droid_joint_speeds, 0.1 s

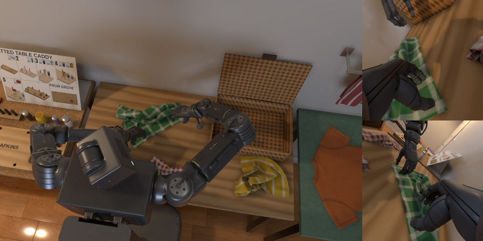R joints 92 41 -134 85 -10 32 76, 501 -148 103, 2 17 -98, 9 98 17, 39, tips 12 14 104, 18 65 105, 3 65 105, -10 66 102, -23 67 92. L joints 46 40 -91 113 18 -51 51, 398 40 29, 0 0 -100, -76 65 0, 40, tips 12 -13 105, 18 -66 105, 4 -66 105, -11 -66 103, -23 -68 92. Torso joints 785. Base. Camera -160 -248 1420, 45 6 -89, 14 -99 1

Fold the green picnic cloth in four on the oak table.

[0.00, 0.00, 0.00, 0.00, 0.00, 0.00, 0.00, 0.52, 0.000, 0.000, 0.000, 0.000, 0.000, 0.000, 0.000, 0.000, 0.000, 0.000, 0.000, 0.000, 0.000, 0.000, 0.000, -0.06, -0.04, 0.00, -0.12, -0.06, 0.08, 0.00, 0.50, 0.000, 0.000, 0.000, 0.000, 0.000, 0.000, 0.000, 0.000, 0.000, 0.000, 0.000, 0.000, 0.000, 0.000, 0.000, 0.000, 0.000, 0.000, 0.00]
